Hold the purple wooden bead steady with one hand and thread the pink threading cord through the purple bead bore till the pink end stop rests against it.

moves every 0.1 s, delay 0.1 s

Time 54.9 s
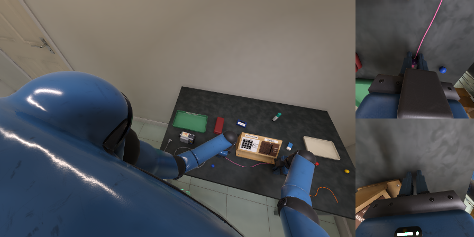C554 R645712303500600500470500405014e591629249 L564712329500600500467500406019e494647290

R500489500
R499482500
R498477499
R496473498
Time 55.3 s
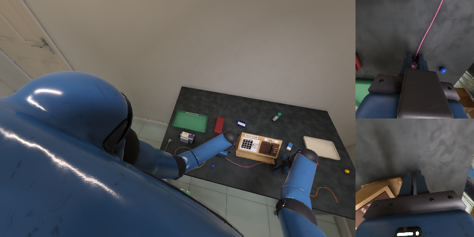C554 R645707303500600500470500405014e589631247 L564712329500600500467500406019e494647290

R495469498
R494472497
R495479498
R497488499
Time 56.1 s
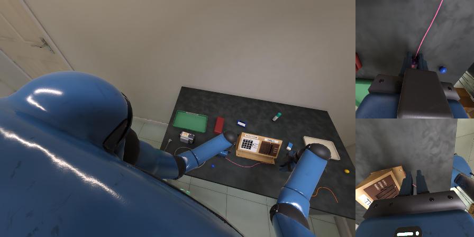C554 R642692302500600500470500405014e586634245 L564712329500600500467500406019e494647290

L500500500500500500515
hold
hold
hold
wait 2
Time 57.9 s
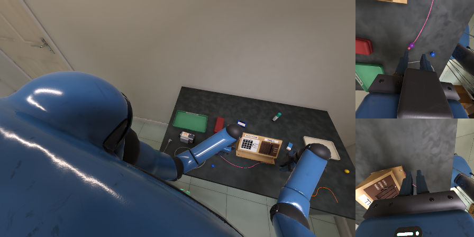C554 R642692302500600500470500405014e587634245 L562692326500600500467500406034e493647289

hold
hold
hold
hold
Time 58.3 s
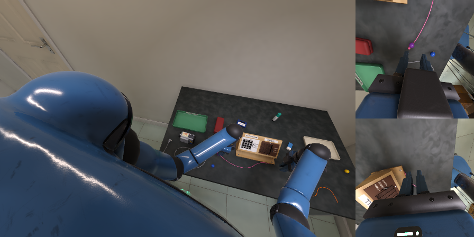C554 R642692302500600500470500405014e587634245 L562692326500600500467500406034e493647289

hold
hold
hold
hold
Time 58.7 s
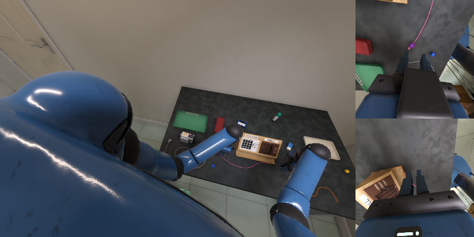C554 R642692302500600500470500405014e587634245 L562692326500600500467500406034e493647289

done
